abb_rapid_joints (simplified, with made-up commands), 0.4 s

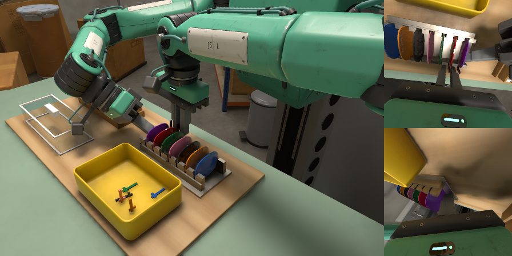R joints 81 28 -85 93 -52 80 -125, 488 5 891, -57 47 -67, -7 -85 -53, 0. L joints 105 28 -100 119 100 -78 101, 445 44 914, 1 -5 -100, 18 -98 5, 12. Torso joints 524. Camera 732 488 1267, -48 -68 -56, -82 58 0
T_ROB_R: MoveAbsJ [80.9,28.0,-85.2,93.0,-51.5,80.0,-125.3], v10, fine, tool0;
T_ROB_R: g_MoveTo 0.0;
T_ROB_L: MoveAbsJ [105.3,27.6,-100.1,119.5,100.1,-78.3,100.6], v10, fine, tool0;
T_ROB_L: g_MoveTo 11.8;
Set_torso [524.5];

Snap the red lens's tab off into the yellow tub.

T_ROB_R: MoveAbsJ [80.6,28.0,-86.4,93.0,-53.2,80.0,-125.1], v30, fine, tool0;
T_ROB_R: g_MoveTo 0.5;
T_ROB_L: MoveAbsJ [105.0,27.4,-100.4,119.3,99.6,-78.2,100.8], v20, fine, tool0;
Set_torso [523.2];
